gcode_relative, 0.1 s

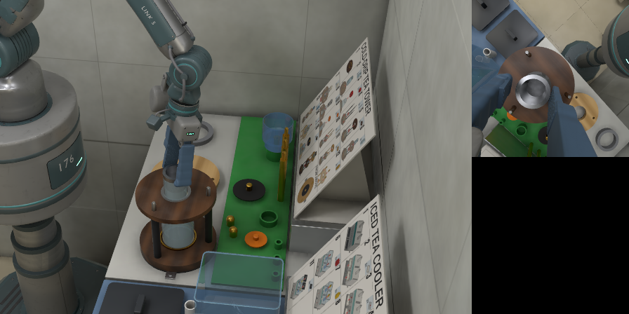R 476 -32 230, -15 -14 -98, -73 68 1, 65. Base. Camera 1070 -1076 1213, -30 72 -63, 92 40 2

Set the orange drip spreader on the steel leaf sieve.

G91 G1 X4.5 Y1.8 Z13.6 A0.3 B0.0 C-0.2 S64.5
